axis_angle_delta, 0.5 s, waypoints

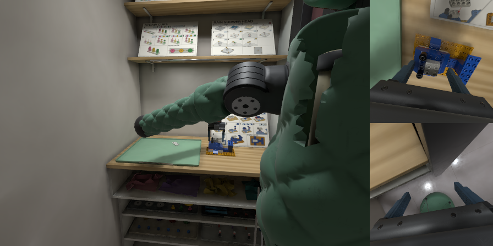R 423 -61 24, 34 0 -94, 0 -100 0, 110. L 683 424 87, 0 0 -100, 16 -99 0, 80. Base. Camera -505 241 472, 92 31 -22, 32 -95 0

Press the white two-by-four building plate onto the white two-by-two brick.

right position: 0.0 0.0 0.0
left position: 0.1 0.5 2.5; rotation: -0.14 0.19 -0.97 0.5; gripper: 8.0
base: 0.0 0.0 0.0
